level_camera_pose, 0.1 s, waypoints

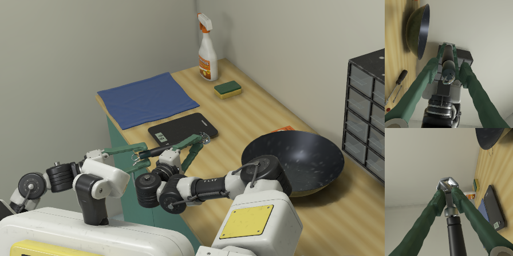R -63 1094 1568, 52 -1 85, 5 100 -2, 12. L -222 1103 1531, 96 -6 29, -7 -100 5, 40. Camera 1310, -4 55 83, 100 7 0
R484773642552499585505600498012 L445776633596494529493400505040

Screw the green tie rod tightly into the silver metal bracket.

R484773642552500585505600497000 L445776633596494529493400504000
